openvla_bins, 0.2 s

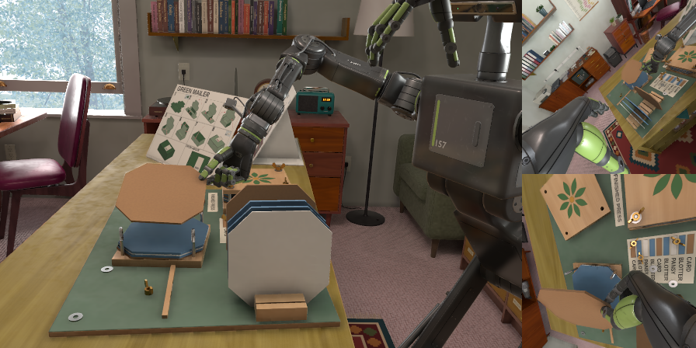R -129 12 1086, -70 48 -53, 3 76 65, 0, tips 15 39 123, 17 53 125, 7 45 63, -10 43 56, -22 42 51. L 232 -176 723, -2 95 30, 99 6 -13, 96, tips 15 12 123, 21 -106 124, 4 -106 125, -13 -107 122, -28 -104 102. Base. Camera 508, 2 -95 -31

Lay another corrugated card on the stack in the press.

127 143 132 127 134 123 0 128 128 128 128 128 128 128 128 128 128 128 128 128 128 128 128 128 128 128 128 128 255 128 128 128 128 128 128 128 128 128 128 128 128 128 128 128 128 128 128
